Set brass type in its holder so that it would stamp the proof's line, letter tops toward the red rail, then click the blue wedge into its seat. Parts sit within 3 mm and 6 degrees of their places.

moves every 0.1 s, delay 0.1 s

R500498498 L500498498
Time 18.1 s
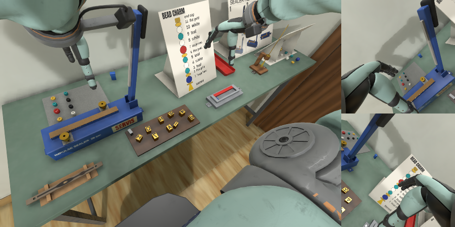C553 R540567357500600500441500581081t513490603i518589604m503589605e601500286 L460556317500600500559500419081t513510603i518411604m503410605e413510254

R500495498 L500496498e503493498
R500489498e503494502 L500489498e507479493
R501481497501500500500e506488503 L500480497501500500500e510467489
R501475497e506483503 L501475496e511463488
R501472497e505482503 L501472497e511465490
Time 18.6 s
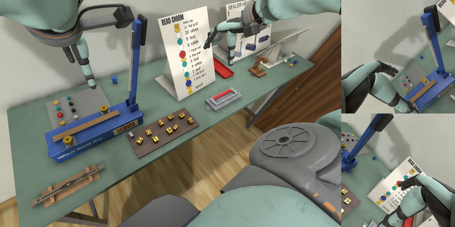C552 R539566360500600500441500581081t513490603i518589604m503589605e601502288 L458556319500600500559500419081t513510603i518411604m503410605e415503252

R500474498e505483504 L500474498e509470492
R499478500e504483505 L499479500e507475495
R499481500e503483505 L498481500e507477496
R499480499e504484504 L498481499e506477496
R499478499e504484504 L499479499e507476496
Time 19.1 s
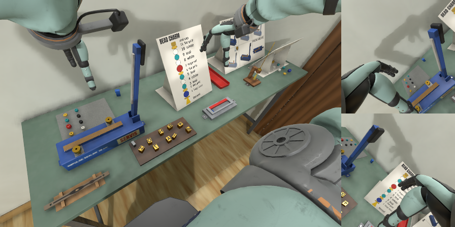C550 R535567364500600500441500581081t513490603i518589604m503589605e599505295 L454556324500600500559500419081t513510603i518411604m503410605e415501252

R500479499e503483504 L500479498e507476496
R500484498500500500500e502484505 L500484498e506478498
R499491498e501488506 L499492499e505484500
hold
R499499500
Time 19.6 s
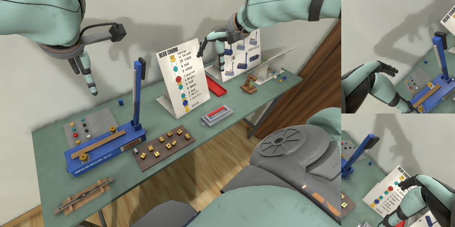C549 R532570368500600500441500580081t513490603i518589604m503589605e598507300 L452560327500600500559500420081t513510603i518411604m503410605e415501254

hold
L500497498500500500500
hold
B499498501
B496490506
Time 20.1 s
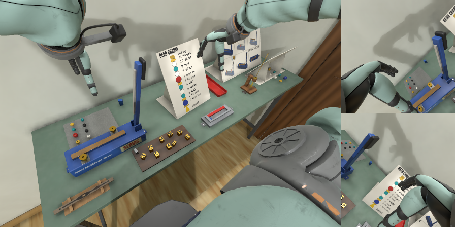C549 R533570368500600500441500580081t513490603i518589604m503589605e599507300 L452559327500600500559500420081t513510603i518411604m503410605e416500253

L501498499 B492479512
B487469518
B484461524
B481453528
B479447531
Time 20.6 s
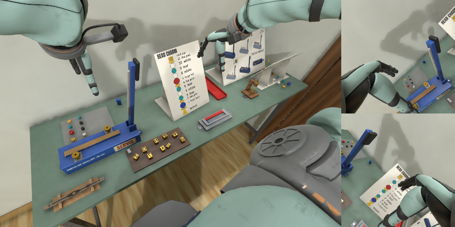C549 R533570368500600500441500581081t513490603i518589604m503589605e599507300 L453559327500600500559500419081t513510603i518411604m503410605e417500254

B478443534
B477440536
B477441535
B478444533
B480448531
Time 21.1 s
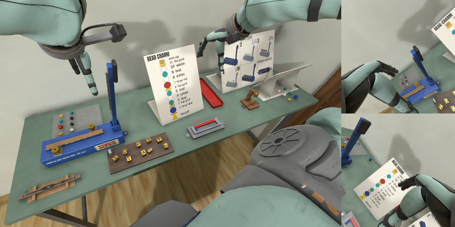C549 R532570368500600500441500580081t513490603i518589604m503589605e597507300 L452559327500600500559500420081t513510603i518411604m503410605e415501254

B482454527
B485461523
B488471517
R496498498 B492482511
B497492505
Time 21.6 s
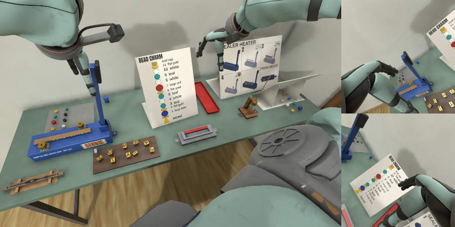C549 R532570367500600500441500580081t513490603i518589604m503589605e596507299 L451559327500600500559500420081t513510603i518411604m503410605e413500252

hold
hold
hold
hold
hold
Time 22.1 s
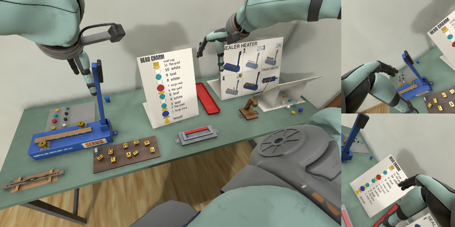C549 R533570368500600500441500581081t513490603i518589604m503589605e599507300 L452559327500600500559500420081t513510603i518411604m503410605e417500254

hold
hold
hold
R503495504501502499500
R511492512502504498500
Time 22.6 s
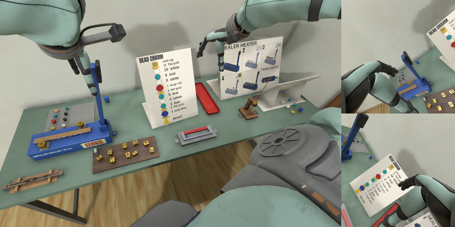C549 R534569369501600501442500581081t513490603i518589604m503589605e598507300 L452559327500600500559500420081t513510603i518411604m503410605e416500253

R518490520503505496500
R523487526504507495500
R527485531504509494500
R529483534505509493500
R530482535506509493500
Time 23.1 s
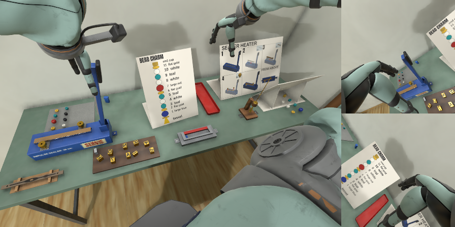C549 R547563385511599506453500588081t513490603i518589604m503589605e597509303 L452559327500600500559500420081t513510603i518411604m503410605e416500253

R529482534506510493500
R529482535506510493500
R530482536506509493500
R530482536506509493500
R532483536506510493500e500564540
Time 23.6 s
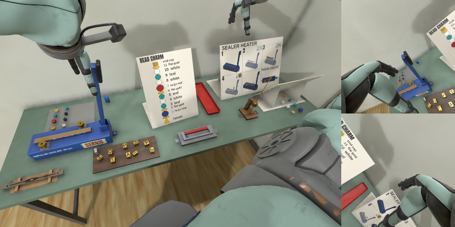C549 R564553406524596512469496595081t513490603i518589604m503589605e598522316 L452559327500600500559500420081t513510603i518411604m503410605e416500253

R533484536506511493500
R529484536506511492500
R527483535506510491500
R527482534506510492500
R525483531506509493500
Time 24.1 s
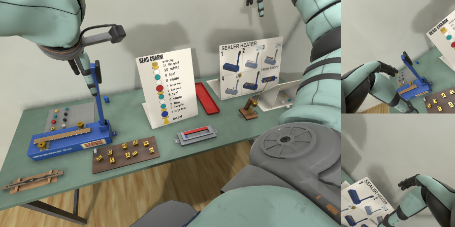C549 R581546426538592514487490599081t513490603i518589604m503590605e585540334 L452560327500600500559500420081t513510603i518411604m503410605e415500253

R523485528505508493500
R519488522505506494500
R513490515504504495500
R506493507503503496500
R501495500
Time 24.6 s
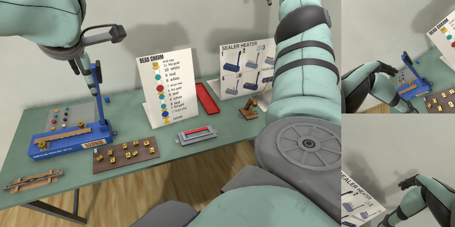C549 R591541438546587515496486599081t513490603i518589604m503590605e569534341 L452560327500600500559500420081t513510603i518411604m503410605e416500253

hold
hold
hold
R499498498
Rm500499500
Ri499500500m500487500
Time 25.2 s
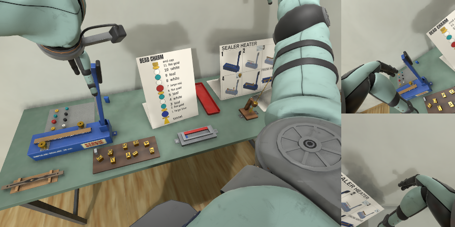C549 R591541438547587515496484599081t513490603i518589604m503589605e569534341 L452560327500600500559500420081t513510603i518411604m503410605e416500253

Ri497500500m500460488
Ri496500500m501454471
Ri496500500m502465461
Rm502485469
hold
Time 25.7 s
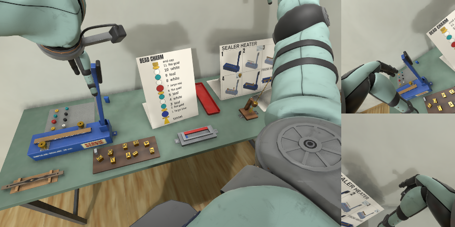C549 R591541438547587515496484599062t513490603i513589604m505539572e569534341 L452560327500600500559500420081t513510603i518411604m503410605e416500253

hold
hold
R491499491500499500500t500505501i500494501
R482500484500498501500t500511501i500489501
R475505479500495502500t500513501i500488500
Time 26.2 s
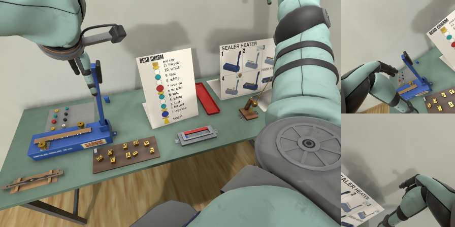C549 R588541436547587516495484599055t513492604i513583606m505537563e574538339 L452560327500600500559500420081t513510603i518411604m503410605e416500253

R469510476499492502500t500513500i500492499
R464516475498489503500t500511500i500492499
R460522475498487504500t500512500i500489500
R459525475497487504500t500504500i500495500e521503485
R460527475497487504500t501513499i501487499m500500498e518501486
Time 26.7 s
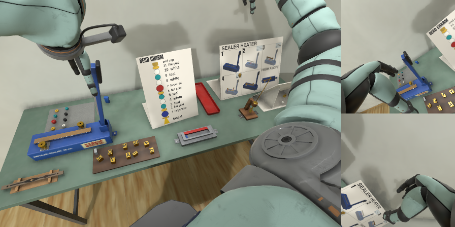C549 R569550425540588523478485596028t513511605i513567605m505537563e589543331 L452560327500600500559500420081t513510603i518411604m503410605e415500253

R461529476497486504500t500501500i500497500m500499500
R462529476496485504500t500502500
R463530476496485504500t499499500m500500501
R464530476497486504500
R465531476497485504500
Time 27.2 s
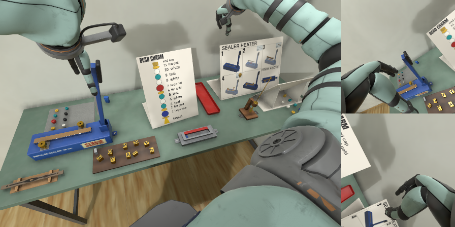C549 R548567412529592528454488588021t513516604i513563605m505536563e595545326 L452559327500600500559500420081t513510603i518411604m503410605e416500253

R465531475496485503500
R466531474496485503500
R467531473496484503500
R468532472496483503500
R468532471495483503500
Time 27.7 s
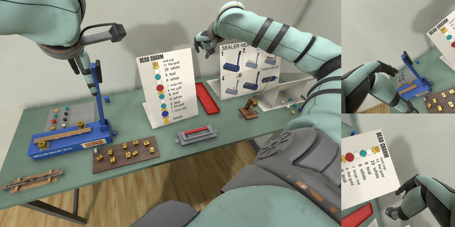C549 R529586399516595528431491572021t513516604i513563605m505537563e597553326 L452559327500600500559500420081t513510603i518411604m503410605e416500253

R469531470495483502500
R470531469496482502500
R472531467495481502500e495527500
R473530466495481501500
R474529466495481501500
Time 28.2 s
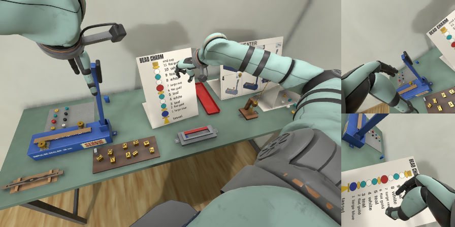C549 R512604382505597523411494545021t513516604i513563605m505537563e594566326 L452559327500600500559500420081t513510603i518411604m503410605e416500253

R474529466494480501500
R474530465494480500500
R474529465494480500500
R473528465494479499500
R473529466495479499500
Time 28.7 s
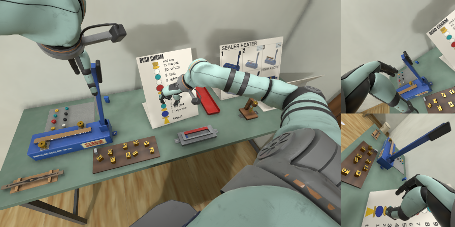C549 R498622363498599513400497509021t513516604i513563605m505537563e587579327 L452559327500600500559500420081t513510603i518411604m503410605e416500253

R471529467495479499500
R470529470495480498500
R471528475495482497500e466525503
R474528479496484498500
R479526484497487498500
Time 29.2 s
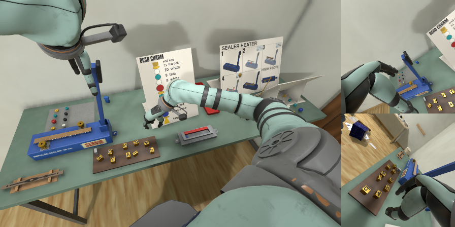C549 R482639347499600502404500471021t513516604i513563605m505537563e570593329 L452559327500600500559500420081t513510603i518411604m503410605e416500253

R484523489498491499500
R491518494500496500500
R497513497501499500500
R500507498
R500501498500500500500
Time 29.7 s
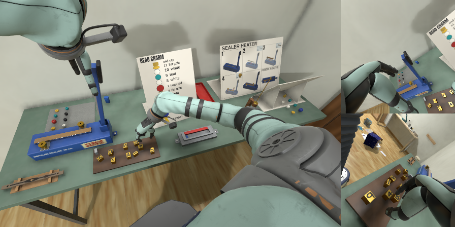C549 R476650343500600500408500460021t513516604i513563605m505537563e563598328 L453560327500600500559500420081t513510603i518411604m503410605e416500253

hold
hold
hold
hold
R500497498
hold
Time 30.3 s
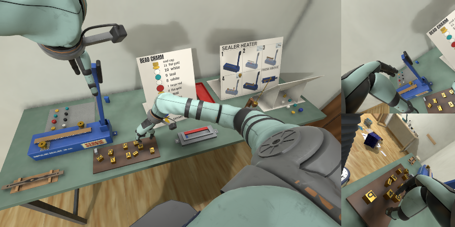C549 R476650343500600500408500460021t513516604i513563605m505537563e563598328 L452560327500600500559500420081t513510603i518411604m503410605e416500253

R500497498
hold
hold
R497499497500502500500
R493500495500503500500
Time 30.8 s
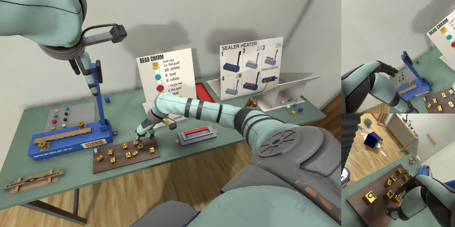C549 R476650342500600500408500462021t513516604i513563605m505537563e563598328 L452560327500600500559500420081t513510603i518411604m503410605e416500253

R489501493500505500500
R487501492500506500500
R488500492501505500500
R491500494501504500500
R496499496
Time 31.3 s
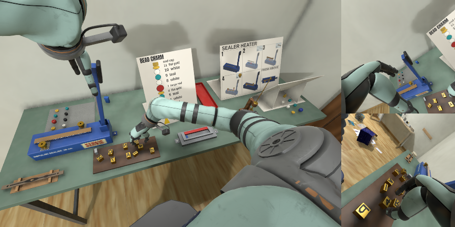C549 R470651339500600500405500470021t513516604i513563605m505537563e560600327 L452560327500600500559500420081t513510603i518411604m503410605e416500253

R499498498500501500500
hold
hold
R500506498
R501512498500499500500
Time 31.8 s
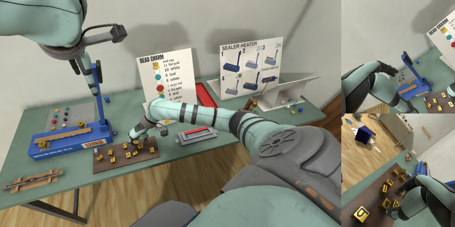C549 R470653339500600500404500471021t513516604i513563605m505537563e560601326 L453560327500600500559500420081t513510603i518411604m503410605e416500253

R501512499
R500510499
R500507499
R500503499
hold
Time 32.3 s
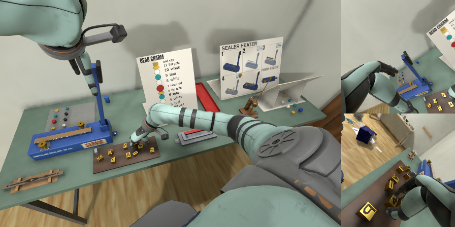C549 R470658339500600500405500470021t513516604i513563605m505537563e559603325 L453560327500600500559500420081t513510603i518411604m503410605e416500253

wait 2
R499499498t500505500i500495500
R499500499
R500500499t500505500i500495500
Rt500504500i500495500
Rt500504500i500495500
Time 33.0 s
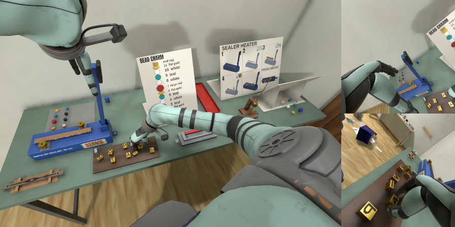C549 R470659339500600500405500470014t513521604i513558605m505537563e559603325 L453560327500600500559500420081t513510603i518411604m503410605e416500253

Rt500504500i500495500
Rt500504500i500495500
Rt500501499i500497499
Rt501505499i501494498m500500498
R500498499t501508498i502492497m500500497
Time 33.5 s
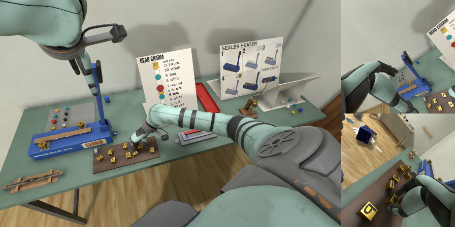C549 R470659339500600500405500470010t513523604i513553605m506537562e559603325 L453560327500600500559500420081t513510603i518411604m503410605e416500253

R500495499i501493498
R500491499t501509498i501493498m500500497
R500487498m500500497
R500484498
R500482499m500500497
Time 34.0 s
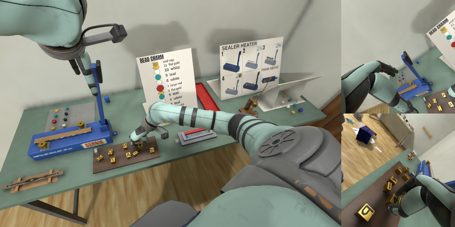C549 R470654339500600500405500470009t513524604i513553605m506537558e560601326 L453560327500600500559500420081t513510603i518411604m503410605e416500253

R499483499
R500490499
Rm500500498
hold
R499498499
R500496499m500501498
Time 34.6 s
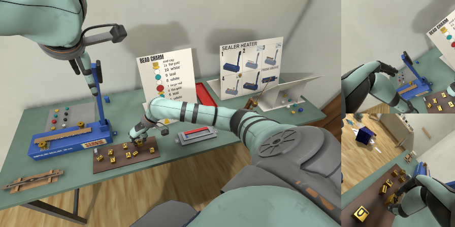C549 R470650339500600500405500470009t513524604i513553605m506537554e560599328 L453560327500600500559500420081t513510603i518411604m503410605e416500253

R503490499500498500500
R508484501500495501500
R519484504499489501500
R529488507499483502500
R539492511499478502500e517490502
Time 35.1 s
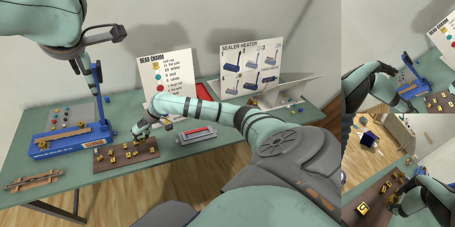C549 R476645341499600499409499458009t513524604i513553605m506538553e566594330 L453560327500600500559500420081t513510603i518411604m503410605e416500253

R546494512498474502500
R549496513497471502500
R549497514497471502500
R549497514497471501500
R550498514497470501500
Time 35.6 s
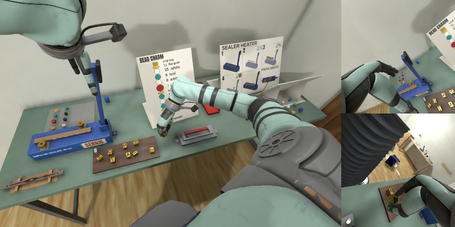C549 R502642348495600494441492420009t513524604i513553605m506538553e573587331 L452559327500600500559500420081t513510603i518411604m503410605e416500253

R550499514496470501500
R550499514496471500500
R549500514497471499500
R547501513497471499500
R543502512497474498500
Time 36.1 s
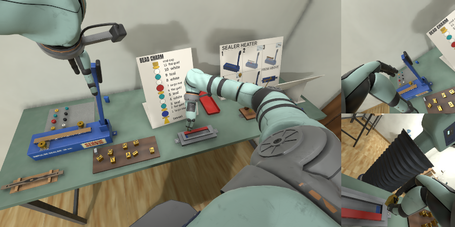C549 R529643356498599485493485401009t513524604i513553605m506538553e573580335 L452559327500600500559500420081t513510603i518411604m503410605e416500253

R538503510498478498500
R531505508499482499500e496495504
R523508505499486499500e494497504
R514510502499491498500e492502503
R506511500500496499500e492506501
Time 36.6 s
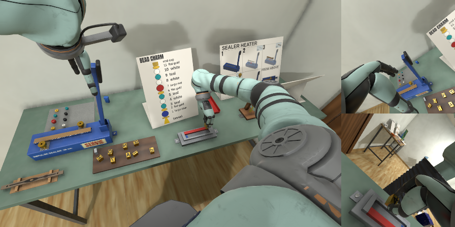C549 R546647362505598482527481405009t513524604i513553605m506538553e571579336 L452559327500600500559500420081t513510603i518411604m503410605e416500253

R502506499
hold
hold
hold
R499503498500498500500
